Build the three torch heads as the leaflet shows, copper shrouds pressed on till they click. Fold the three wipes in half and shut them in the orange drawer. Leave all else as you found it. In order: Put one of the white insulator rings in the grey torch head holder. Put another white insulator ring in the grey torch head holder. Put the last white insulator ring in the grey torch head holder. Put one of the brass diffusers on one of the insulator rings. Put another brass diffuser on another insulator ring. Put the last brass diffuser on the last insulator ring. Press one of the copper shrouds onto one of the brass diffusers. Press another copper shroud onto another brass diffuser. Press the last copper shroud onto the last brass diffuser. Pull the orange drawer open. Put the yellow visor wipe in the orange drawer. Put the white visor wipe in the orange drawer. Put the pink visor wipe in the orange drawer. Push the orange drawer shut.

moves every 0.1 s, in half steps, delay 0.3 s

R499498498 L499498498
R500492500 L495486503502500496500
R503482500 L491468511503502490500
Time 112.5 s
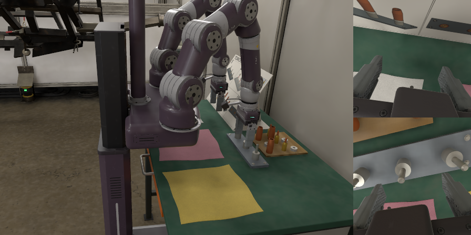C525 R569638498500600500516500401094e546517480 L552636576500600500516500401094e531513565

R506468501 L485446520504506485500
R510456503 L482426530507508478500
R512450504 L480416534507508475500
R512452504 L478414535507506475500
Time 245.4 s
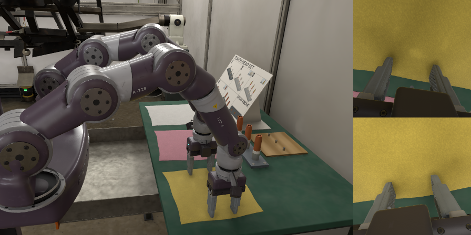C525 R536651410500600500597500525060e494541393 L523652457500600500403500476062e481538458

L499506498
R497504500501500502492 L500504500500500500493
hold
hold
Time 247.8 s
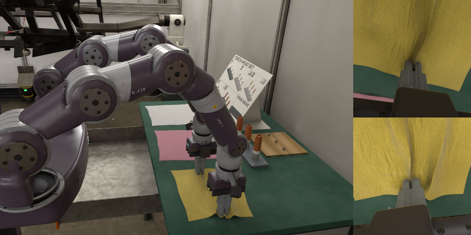C525 R537651410501600500597500525002e494541393 L523652457500600500403500475003e481539458

hold
L500504500
R496504498
hold
hold
R496506498
hold
hold
hold
R496504498
hold
R496506498
hold
L500502500
hold
R496504498 L500504500
hold
hold
R496506498
hold
hold
hold
hold
hold
R496504498
hold
R496506498
hold
hold
L500502500
hold
R496504498 L500504500
hold
hold
R496506498
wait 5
R496504498
hold
R496506498
hold
hold
hold
hold
R496500498 L500498500
R496494498 L500492500
R497486500 L498486501
R497478500 L497478500
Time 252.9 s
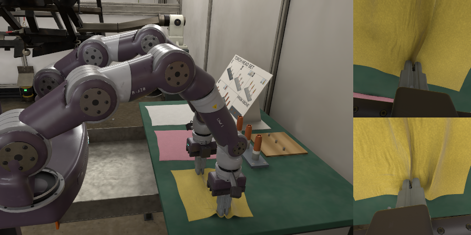C525 R537651410501600500597500525002e494541393 L523652457500600500403500475003e481539458

R497472500 L497470500
R497468500 L497466500
R499462498 L497462500
R500456500 L497458500
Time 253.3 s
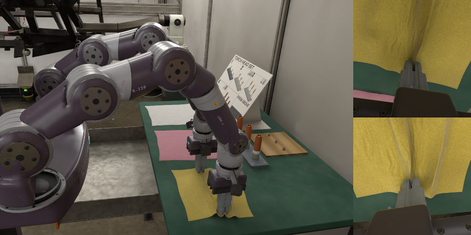C525 R537650410500600500597500525002e494539392 L523651457500600500403500475003e480537458

R500454500 L497454500
R497452500 L496452501
R497452500 L498452501
R497452500 L498452501
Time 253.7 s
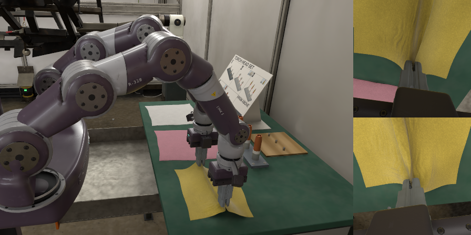C525 R537641410500600500597500525002e491534391 L523642457500600500403500475003e477532458

R499452498 L497452500
R500452500 L497452500
R499456498 L497454500
R499458498 L497458500
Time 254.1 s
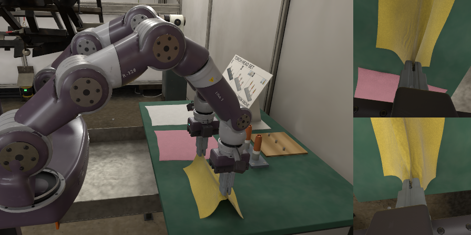C525 R536631410500600500597500525002e488528390 L523632457500600500403500475003e473525458

R497464500 L498464501
R498468501 L497470500
R498478501 L497478500
R499484498 L497484500
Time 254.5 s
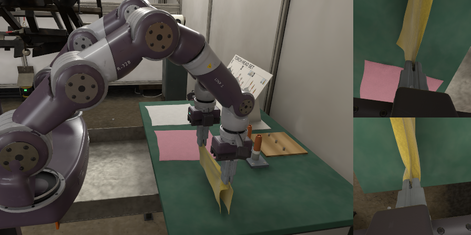C525 R537622410500600500597500525002e485523389 L523623457500600500403500475003e469520458

hold
hold
hold
L498498501
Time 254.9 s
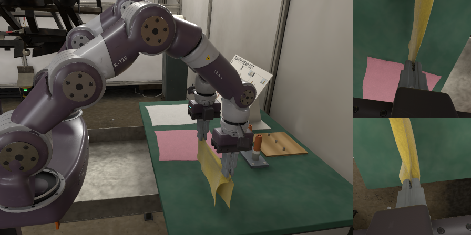C525 R536617410500600500597500525002e483521388 L523618457500600500403500475003e467518458

hold
R497498500
hold
hold
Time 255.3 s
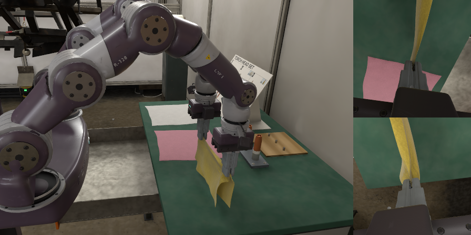C525 R537617410500600500597500525002e483521388 L523618457500600500403500475003e467518458

hold
hold
hold
hold
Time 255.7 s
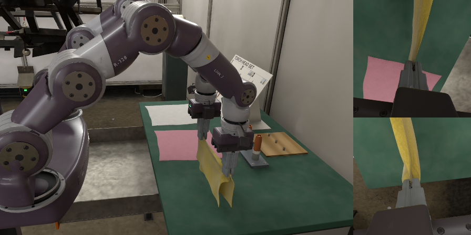C525 R537617410500600500597500525002e483521388 L523618457500600500403500475003e467518458

hold
hold
hold
hold
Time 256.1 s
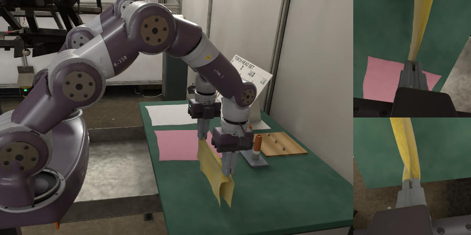C525 R537617410500600500597500525002e483521388 L523618457500600500403500475003e467518458

hold
hold
hold
hold
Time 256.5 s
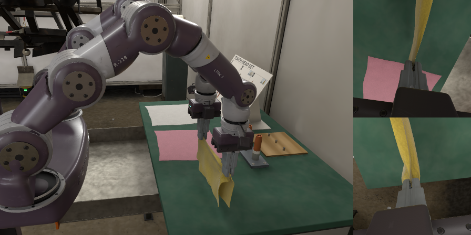C525 R537617410500600500597500525002e483521388 L523618457500600500403500475003e467518458

hold
hold
hold
hold
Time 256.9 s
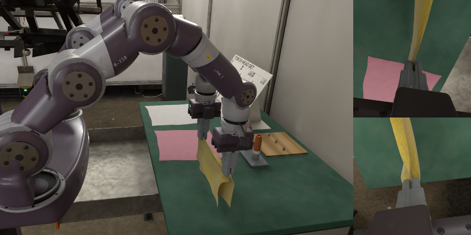C525 R537617410500600500597500525002e483521388 L523618457500600500403500475003e467518458

hold
hold
hold
hold
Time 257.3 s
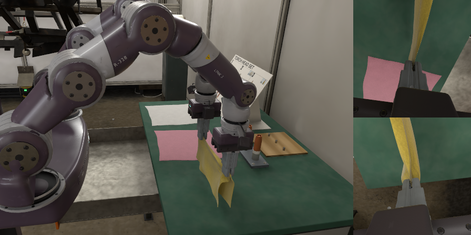C525 R537617410500600500597500525002e483521388 L523618457500600500403500475003e467518458

hold
hold
B499501500
B494506500
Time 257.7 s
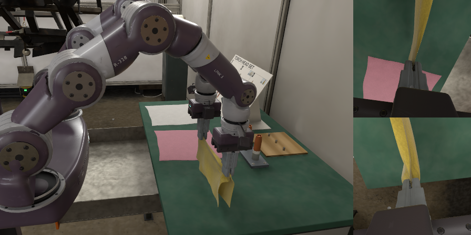C525 R537617410500600500597500525002e483521388 L523618457500600500403500475003e467518458

L497498500 B486514500
B477523500
B469532500
B462538500
B458543499
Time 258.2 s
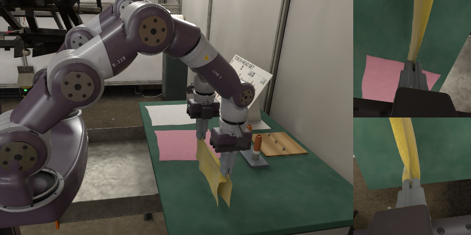C525 R535617411499600500597500525002e480520390 L522618458500600500403500475003e464518460

B454546499
B453547500
B454546500
B457544500
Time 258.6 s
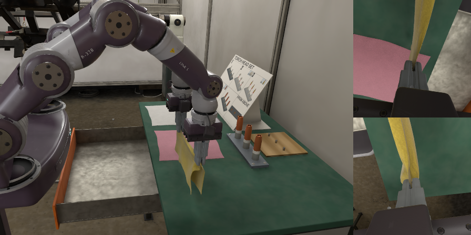C525 R516617424500600500597500525002e462520402 L502618471500600500403500475003e447518472

B462539500
B467533500
B474526500
B483517500
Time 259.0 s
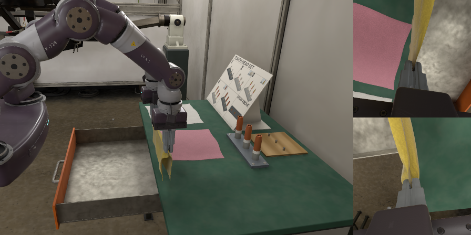C525 R493617440500600500597500525002e440521418 L480618487500600500403500476003e424518488

B492508500
hold
hold
hold
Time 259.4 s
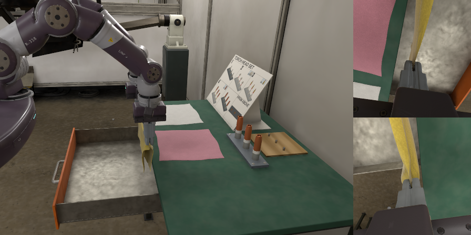C525 R480617449500600499597500525002e427521427 L466618496500600500403500476003e411518497

hold
hold
hold
hold
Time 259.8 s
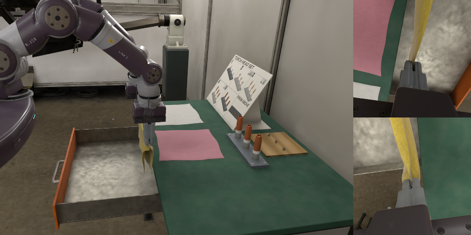C525 R480617449500600500597500525002e426521427 L467618496500600500403500476003e411518497

hold
hold
hold
hold
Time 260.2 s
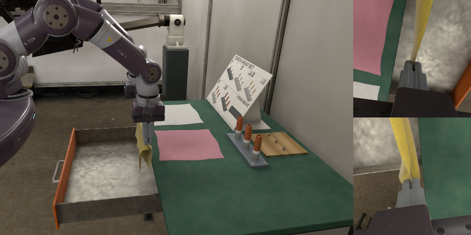C525 R479617449500600500597500525002e426521427 L466618496500600500403500476003e410518497

hold
hold
hold
hold
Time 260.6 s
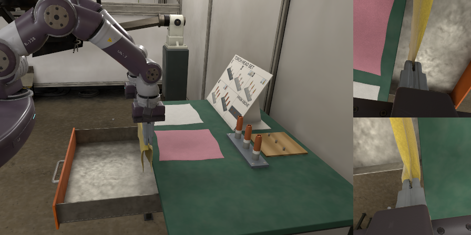C525 R479617449500600500597500525002e426521427 L466618496500600500403500476003e410518497

hold
hold
hold
hold
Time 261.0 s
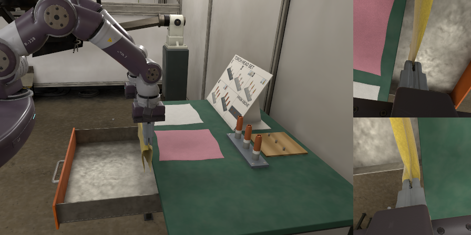C525 R480617449500600500597500525002e426521427 L466618496500600500403500476003e410518497

hold
hold
hold
hold
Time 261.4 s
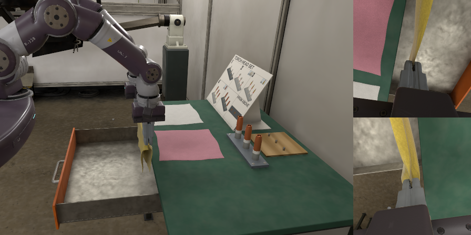C525 R480617449500600500597500525002e426521427 L466618496500600500403500476003e410518497

hold
hold
hold
hold
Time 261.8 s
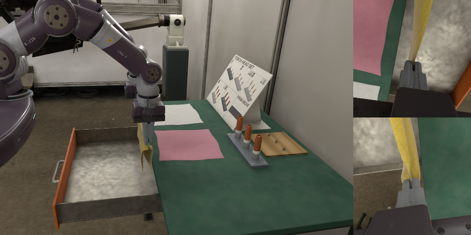C525 R480617449500600500597500525002e426521427 L466618496500600500403500476003e410518497

hold
hold
hold
hold
